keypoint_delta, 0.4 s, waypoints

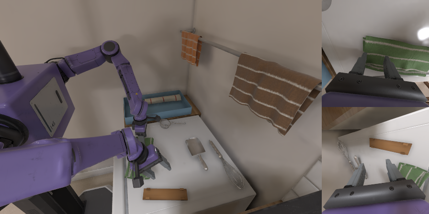R -15 509 322, 48 87 12, -85 50 -19, 60. L -113 604 572, 0 100 0, -5 0 -100, 49. Base. Camera 644, -1 57 82, 100 2 0

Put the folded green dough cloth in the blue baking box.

R500500500 L500513500501499500501499500 B500500500
